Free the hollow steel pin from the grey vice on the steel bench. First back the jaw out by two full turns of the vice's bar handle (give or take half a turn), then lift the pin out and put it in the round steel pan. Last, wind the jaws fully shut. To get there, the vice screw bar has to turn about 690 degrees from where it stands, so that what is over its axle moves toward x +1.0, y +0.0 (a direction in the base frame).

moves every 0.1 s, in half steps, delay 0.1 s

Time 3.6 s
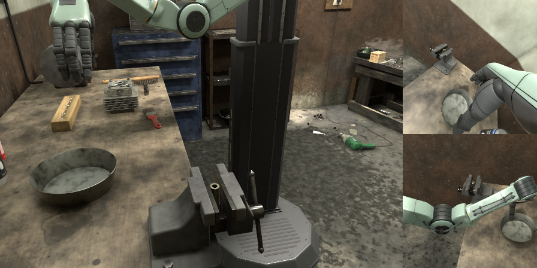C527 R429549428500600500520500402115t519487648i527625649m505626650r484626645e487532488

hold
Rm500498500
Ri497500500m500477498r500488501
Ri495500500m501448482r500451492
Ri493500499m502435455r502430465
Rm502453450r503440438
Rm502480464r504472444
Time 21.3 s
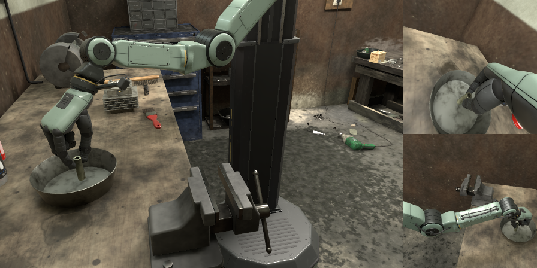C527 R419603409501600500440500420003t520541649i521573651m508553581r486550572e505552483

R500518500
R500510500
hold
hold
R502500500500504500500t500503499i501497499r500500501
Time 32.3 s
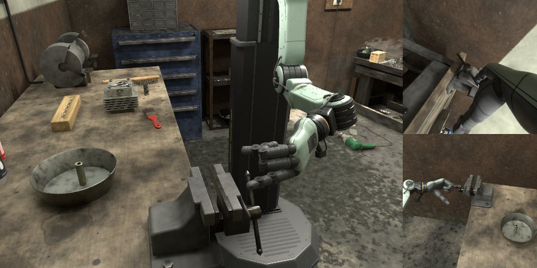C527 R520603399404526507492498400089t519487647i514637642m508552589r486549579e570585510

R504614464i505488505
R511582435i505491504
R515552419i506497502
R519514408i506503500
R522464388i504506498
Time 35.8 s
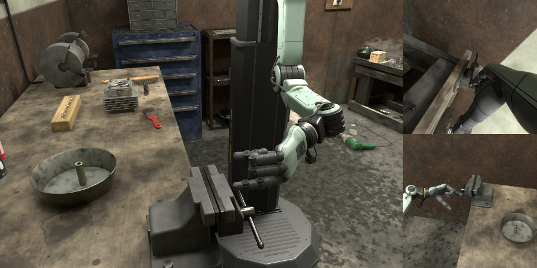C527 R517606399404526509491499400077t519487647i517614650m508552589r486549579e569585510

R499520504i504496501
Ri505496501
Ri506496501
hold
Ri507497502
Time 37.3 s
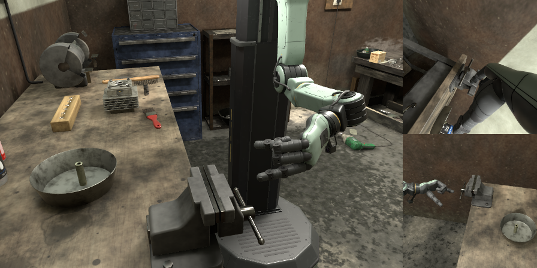C527 R532598402404526509491500400080t519487647i523620650m508552589r486549579e571585511

R549486508
R536490504
R518494501
hold
R500500500
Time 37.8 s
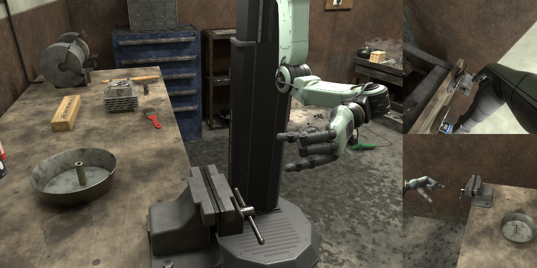C527 R544594404404526509491500400082t519487647i520625649m508552589r486549579e574585510

hold
hold
hold
hold
hold
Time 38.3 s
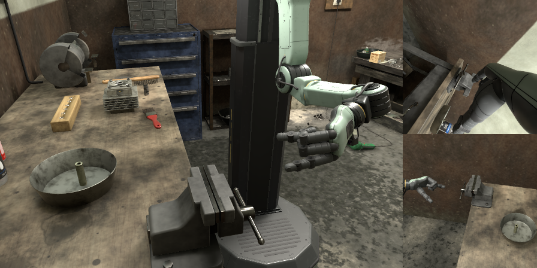C527 R544594404404526509491500400082t519487647i520625649m508552589r486549579e574585510

hold
hold
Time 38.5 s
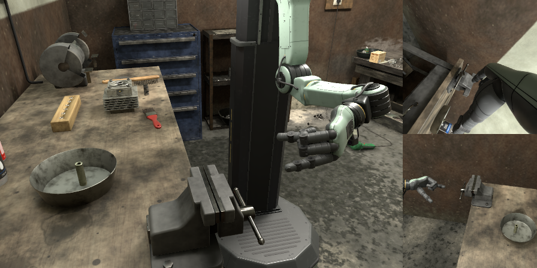C527 R544594404404526509491500400082t519487647i520625649m508552589r486549579e574585510

hold
hold
hold
hold
hold
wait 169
done
